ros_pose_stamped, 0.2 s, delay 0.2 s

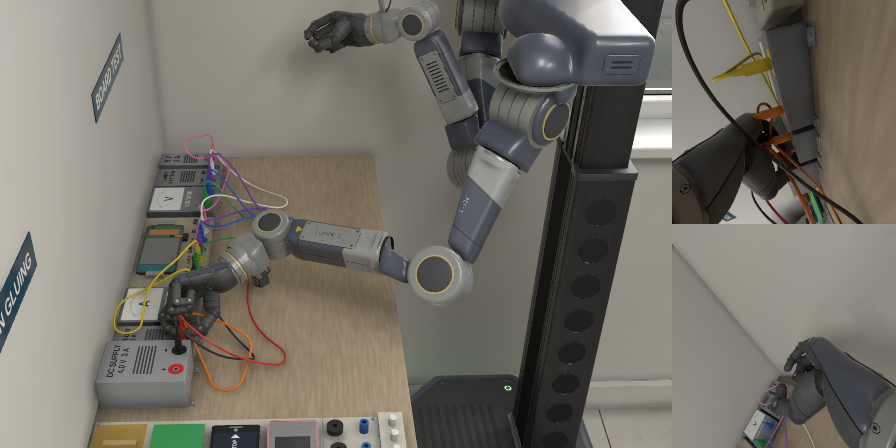R 432 -196 333, 89 19 -42, 21 -98 0, 10, tips 18 29 107, 18 65 108, 7 43 74, -10 40 66, -21 39 59. L 641 357 47, 20 88 -44, -98 21 -3, 0, tips 15 -37 106, 18 -57 109, 7 -44 64, -10 -42 57, -22 -41 52. Base. Camera 433 1468 999, -3 -83 -55, -100 3 1
right_pose: {position: {x: 0.4321, y: -0.1958, z: 0.3325}, orientation: {x: -0.838, y: -0.089, z: -0.535, w: 0.057}}
right_gripper: {position: 0.0103}
right_thumb: {thumb_x: 0.0177, thumb_y: 0.0290, thumb_z: 0.1066}
right_index: {index_x: 0.0178, index_y: 0.0653, index_z: 0.1077}
right_middle: {middle_x: 0.0066, middle_y: 0.0432, middle_z: 0.0743}
right_ring: {ring_x: -0.0097, ring_y: 0.0400, ring_z: 0.0662}
right_little: {little_x: -0.0214, little_y: 0.0394, little_z: 0.0593}
left_pose: {position: {x: 0.6410, y: 0.3573, z: 0.0471}, orientation: {x: -0.539, y: 0.655, z: 0.324, w: 0.419}}
left_gripper: {position: 0.0000}
left_thumb: {thumb_x: 0.0148, thumb_y: -0.0374, thumb_z: 0.1056}
left_index: {index_x: 0.0183, index_y: -0.0568, index_z: 0.1088}
left_middle: {middle_x: 0.0067, middle_y: -0.0443, middle_z: 0.0642}
left_ring: {ring_x: -0.0099, ring_y: -0.0423, ring_z: 0.0570}
left_little: {little_x: -0.0220, little_y: -0.0415, little_z: 0.0517}
base: {forward: 0.0000, left: 0.0000, turn_left: 0.000}

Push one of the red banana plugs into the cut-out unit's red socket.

right_pose: {position: {x: 0.4342, y: -0.1950, z: 0.3317}, orientation: {x: -0.838, y: -0.089, z: -0.535, w: 0.057}}
right_thumb: {thumb_x: 0.0177, thumb_y: 0.0287, thumb_z: 0.1066}
right_index: {index_x: 0.0178, index_y: 0.0652, index_z: 0.1077}
right_middle: {middle_x: 0.0066, middle_y: 0.0433, middle_z: 0.0744}
right_little: {little_x: -0.0212, little_y: 0.0393, little_z: 0.0586}
left_pose: {position: {x: 0.6406, y: 0.3589, z: 0.0376}, orientation: {x: -0.531, y: 0.650, z: 0.342, w: 0.423}}
left_gripper: {position: 0.0115}
left_thumb: {thumb_x: 0.0181, thumb_y: -0.0286, thumb_z: 0.1067}
left_index: {index_x: 0.0174, index_y: -0.0656, index_z: 0.1077}
left_middle: {middle_x: 0.0062, middle_y: -0.0435, middle_z: 0.0720}
left_ring: {ring_x: -0.0098, ring_y: -0.0398, ring_z: 0.0653}
left_little: {little_x: -0.0214, little_y: -0.0402, little_z: 0.0570}
base: {forward: 0.0001, left: 0.0001, turn_left: 0.000}
